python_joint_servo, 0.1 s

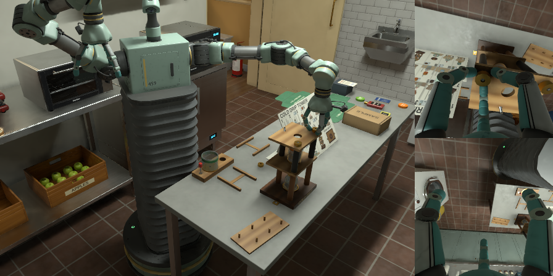R joints -29 134 68 100 -97 136 92, 363 -267 607, 0 0 -100, 0 100 0, 142, tips 0 -82 147, 71 41 147, -71 41 147. L joints 100 56 -103 60 -117 107 -54, 555 513 303, 1 0 -100, 91 -41 1, 32, tips 0 23 146, 20 -12 146, -21 -13 146. Torso joints 486. Base. Camera 1543 -372 1001, -80 33 -51, 38 92 -1
right.servo_j([-0.506, 2.334, 1.187, 1.750, -1.690, 2.370, 1.598])
right.gripper.move(0.142)
right.move_thumb(0.000, -0.082, 0.147)
right.move_index(0.071, 0.041, 0.147)
right.move_middle(-0.071, 0.041, 0.147)
left.servo_j([1.740, 0.970, -1.789, 1.047, -2.039, 1.865, -0.951])
left.gripper.move(0.032)
left.move_thumb(0.000, 0.023, 0.146)
left.move_index(0.020, -0.012, 0.146)
left.move_middle(-0.021, -0.013, 0.146)
torso.move(0.486)
base.move(0.000, 0.000, 0.000)

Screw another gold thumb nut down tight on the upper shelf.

left.servo_j([1.712, 0.973, -1.733, 1.048, -2.089, 1.895, -0.359])
left.gripper.move(0.031)
left.move_index(0.019, -0.012, 0.146)
left.move_middle(-0.021, -0.012, 0.146)
